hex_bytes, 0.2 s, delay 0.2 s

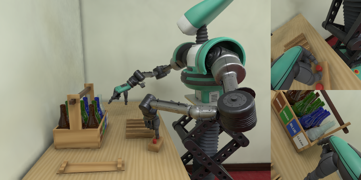R -115 324 1093, -28 95 12, -87 -20 -45, 72, tips 15 -12 123, 15 105 124, 6 44 75, -10 40 66, -22 39 60. L 105 401 811, 17 98 -1, -8 0 -100, 13, tips 15 -28 124, 15 -67 125, 6 -44 74, -10 -40 66, -21 -39 59. Base. Camera 1238, 0 21 98, 100 1 0

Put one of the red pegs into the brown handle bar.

800800800800800800408800800800800800800800800800800800800800800800800800800800800800F2380180B7FD800800800800800800800800800800800800800800800
